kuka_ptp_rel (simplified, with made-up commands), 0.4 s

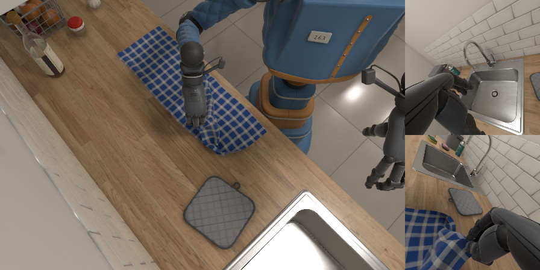R joints -13 40 30 134 50 -85 5, 367 -416 115, 6 1 -100, 99 9 6, 0, tips 19 44 121, 25 59 125, 6 59 125, -13 52 121. L joints 93 -3 -52 73 40 -109 54, 565 -28 386, 0 0 -100, -100 0 0, 96, tips 17 13 122, 29 -106 123, 6 -107 125, -18 -107 121. Torso joints 448. Camera 784 -380 990, -38 -2 -92, -6 100 0

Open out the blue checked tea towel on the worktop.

R: PTP_REL {A1 15.95, A2 9.68, A3 -8.96, A4 -16.92, A5 12.77, A6 2.52, A7 -12.45}
R: GRIP(0.4)
L: PTP_REL {A1 -0.02, A2 0.08, A3 0.04, A4 0.22, A5 0.03, A6 -0.12, A7 0.07}
